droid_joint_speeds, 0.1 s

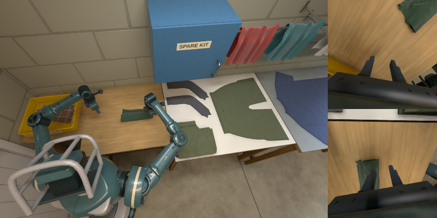R joints 83 34 -72 84 -95 102 -72, 523 -177 108, -2 4 -100, -86 -51 0, 36. L joints 91 42 -81 91 93 -101 2, 493 212 129, -5 -1 -100, -73 -68 4, 44. Torso joints 324. Base. Camera 42 -324 1080, 49 5 -87, 14 -99 2

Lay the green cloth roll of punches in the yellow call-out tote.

[-0.01, -0.25, -0.08, -0.38, -0.10, -0.06, 0.09, 0.67, -0.08, -0.44, -0.02, -0.25, -0.09, 0.07, -0.24, 0.63, 0.000, 0.000, 0.000, 0.00]
